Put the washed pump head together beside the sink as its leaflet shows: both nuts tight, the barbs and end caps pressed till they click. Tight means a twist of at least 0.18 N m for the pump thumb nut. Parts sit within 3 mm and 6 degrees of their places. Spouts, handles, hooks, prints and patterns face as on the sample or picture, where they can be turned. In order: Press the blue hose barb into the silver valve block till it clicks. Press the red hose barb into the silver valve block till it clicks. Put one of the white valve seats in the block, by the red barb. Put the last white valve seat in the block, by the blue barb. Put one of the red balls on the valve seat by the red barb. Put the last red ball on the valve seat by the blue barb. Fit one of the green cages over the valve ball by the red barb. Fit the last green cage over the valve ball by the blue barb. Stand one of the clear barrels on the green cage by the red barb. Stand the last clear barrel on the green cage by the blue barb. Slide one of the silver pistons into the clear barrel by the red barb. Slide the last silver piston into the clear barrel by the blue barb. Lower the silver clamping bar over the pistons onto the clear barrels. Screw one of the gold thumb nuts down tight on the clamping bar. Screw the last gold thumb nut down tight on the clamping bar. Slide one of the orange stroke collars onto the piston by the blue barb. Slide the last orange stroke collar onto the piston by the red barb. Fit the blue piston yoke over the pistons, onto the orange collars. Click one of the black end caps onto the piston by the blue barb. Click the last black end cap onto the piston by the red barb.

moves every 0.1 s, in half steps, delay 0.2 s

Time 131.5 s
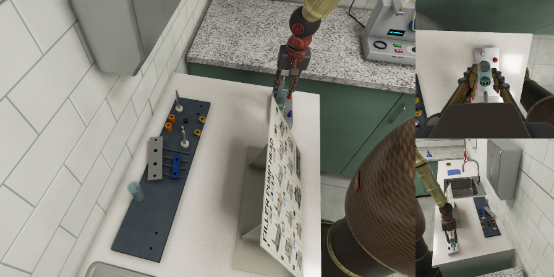C553 R565669428502600510599500485035e599509383

R504506506488500501500
R502504505487500503500
hold
hold
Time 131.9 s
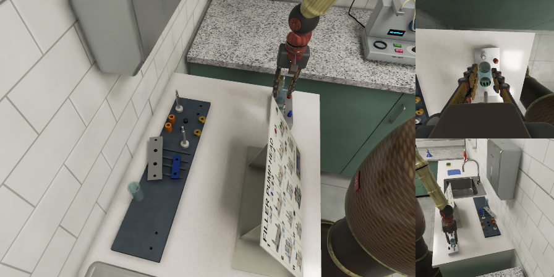C553 R565671430501600501599499485035e599511387

R503496495503500499500
hold
hold
hold
